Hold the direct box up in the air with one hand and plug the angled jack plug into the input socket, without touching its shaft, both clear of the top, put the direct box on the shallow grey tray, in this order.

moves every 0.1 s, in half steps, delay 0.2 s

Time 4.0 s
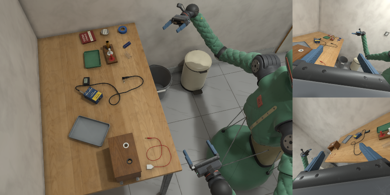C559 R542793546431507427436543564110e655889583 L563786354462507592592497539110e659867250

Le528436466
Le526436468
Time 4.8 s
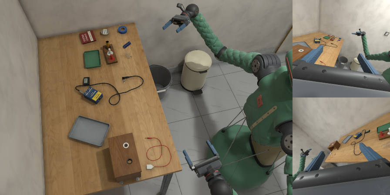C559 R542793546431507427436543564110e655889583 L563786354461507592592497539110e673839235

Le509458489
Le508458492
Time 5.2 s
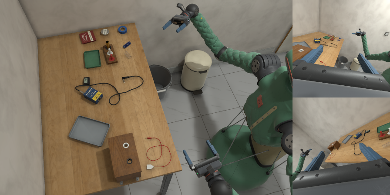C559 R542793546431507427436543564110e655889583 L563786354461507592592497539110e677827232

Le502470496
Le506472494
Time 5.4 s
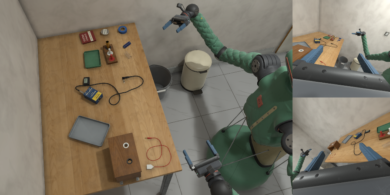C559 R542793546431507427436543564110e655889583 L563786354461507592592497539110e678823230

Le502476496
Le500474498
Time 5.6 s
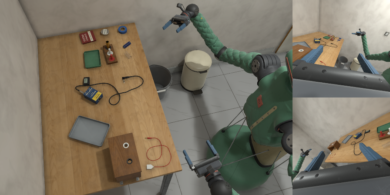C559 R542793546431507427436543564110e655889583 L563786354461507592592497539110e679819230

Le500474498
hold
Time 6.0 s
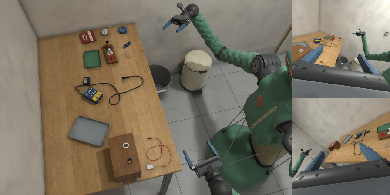C559 R542793546431507427436543564110e655889583 L563785354461507592592497539110e681812229

Le500480498
hold
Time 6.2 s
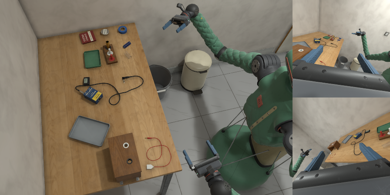C559 R542793546431507427436543564110e655889583 L563786354461507592592497539110e681810229

Le498484498
Le498484498
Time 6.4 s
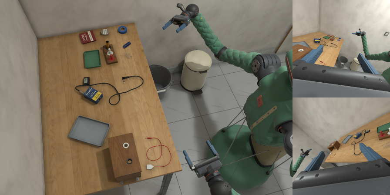C559 R542793546431507427436543564110e655889583 L563786354462507592592497539110e682808228

hold
hold
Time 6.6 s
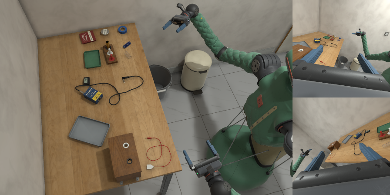C559 R542793546431507427436543564110e655889583 L563786354461507592592497539110e682806228

hold
R494506492504502500460 L492502506498498500488
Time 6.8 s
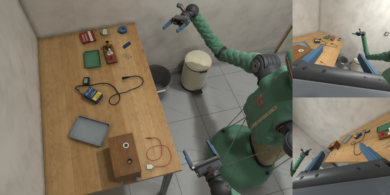C559 R542793546431507427436543564110e655889583 L563786354461507592592497539110e683805228

R481516485508504498460 L477508519498498498500e458500502
R460532474512506493460 L456518537496494496500e428502510
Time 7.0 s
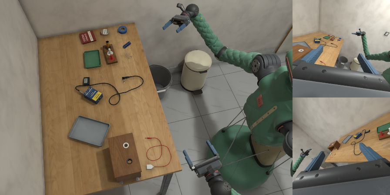C559 R542793546431507428437543564110e655889583 L562786354461507592592497539110e683805228

R442546463517508489460 L435524552494492494500
R431556456521510489466 L423530560492490492500
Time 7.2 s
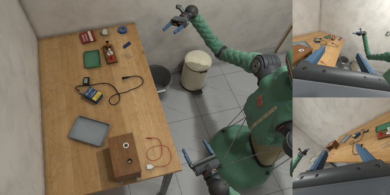C559 R540795544431509429438542566089e655889584 L560787355461508592592497540098e679805229

R431560454521512489500 L419530563490488493500
R429562450523514489500 L420532565490488493500
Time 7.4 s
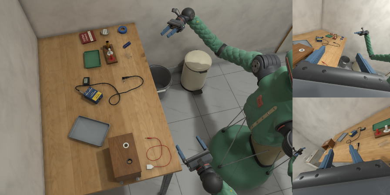C559 R532801539429518432442539571039e654885586 L551790362458512590590496543098e670805230

R429560452523514489500e465452522 L419532563490488493500
R429560452523512489500e453452517 L419532563490488493500
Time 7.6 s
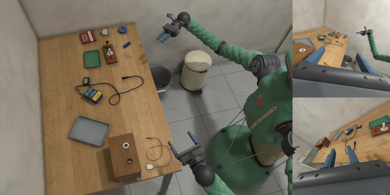C559 R526806536428525436446537575036e653881589 L545793368455515588589495546098e659804233

R431558452523512489500e445454511 L419530563490488493500e394434546
R429560452523512489500e434460502 L418532565490488493500e395428554
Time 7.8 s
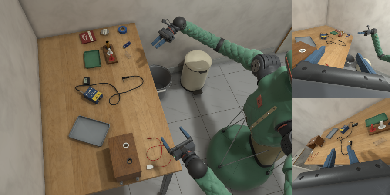C559 R516815529426535443452531582036e650876592 L534798376452521585586494550098e648800236

R429558454523514489500e423472486 L418532565490488493500e395424560
R429560452525514487500e416484473 L417534563490488493500e398428568
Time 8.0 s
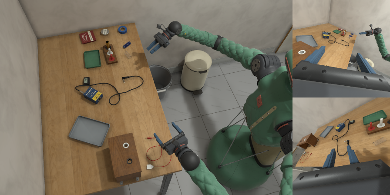C559 R508821524425543449457526586036e645871594 L525801383450525583584494553098e638794241

R429558452523512487500e412496459 L419532561492488492500e402440574
R429556450523512489500e409504447 L419532561492488492500
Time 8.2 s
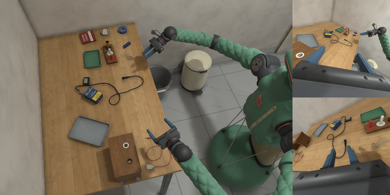C559 R500828520425550457462521590036e638868593 L516805391447530580582494557098e627786247

R431556450523512489500e408510439 L419532563490488493500
R433552452523512489500e412510435 L417532563490488493500
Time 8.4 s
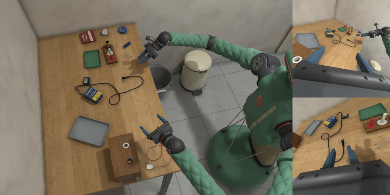C559 R492835515426557464467515593036e629867590 L508809397445533577580493560098e618779254

R439548457521512489500 L417532563490488493500
R456534466516508493500 L419532563492486492500
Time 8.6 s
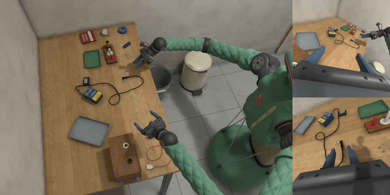C559 R485841510428563473471509595036e620868584 L499812404443538573577493563098e609776262

R473520478510506495500 L421532563492486492500e415514591
R489506491 L421530563490488493500e419502599
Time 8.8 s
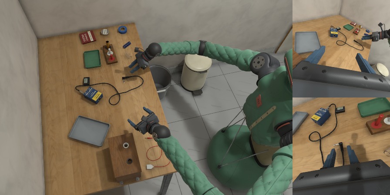C559 R478846506429568480475503597036e612868579 L490816411442542569574494567098e599776270

R500498494502500500500 L419530563490488493500e422502605
L419532563492488492500e428510604
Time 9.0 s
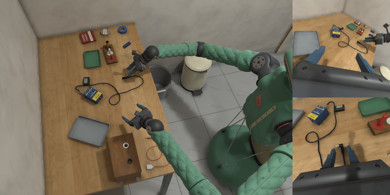C559 R475848505430569483477500597036e608868576 L481820418440546565571494570098e591777279

L419532561492488492500e430512610
R502496498 L419534561490488493500e434512616
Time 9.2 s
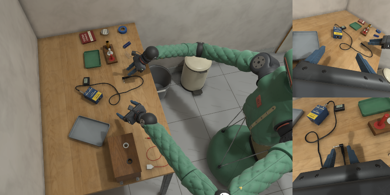C559 R476849505430569483477500597036e608869575 L473823425439550561568494573098e584776289

L419532561490488493500e439518620
L421530563492488492500e443524623
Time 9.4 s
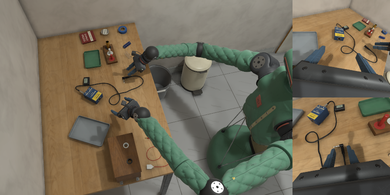C559 R476849505430569483477500597036e607869575 L466826430438553558566495575098e578777300

L421530561492488492500e447532627
L421532561492488492500e452538635
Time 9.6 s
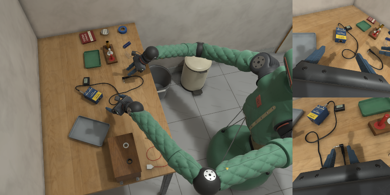C559 R475849505430569483477500597036e607869575 L455831439437558552562496578098e572777311

L421532563492488492500
L427530558492490494500
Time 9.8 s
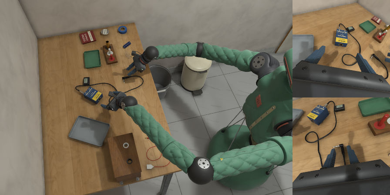C559 R475849505430569483477500597036e607869575 L449833444437560549560497580098e567778323

L433526552492490494500
L450520539494492496500
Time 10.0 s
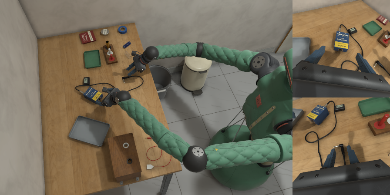C559 R475849505430569483477500597036e607869575 L440837451437564545556498583098e563781337

L471510524496494498500
L488504507
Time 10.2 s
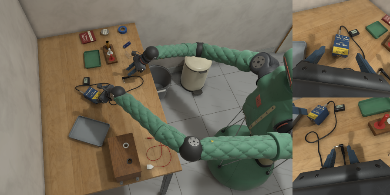C559 R475849505430569483477500597036e607869575 L431841458437567540553499585098e561786350

L498498500500498500500
hold
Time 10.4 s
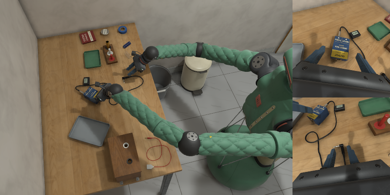C559 R475849504430569483477500597036e607869575 L428842461437568538552500586098e560788357

hold
hold
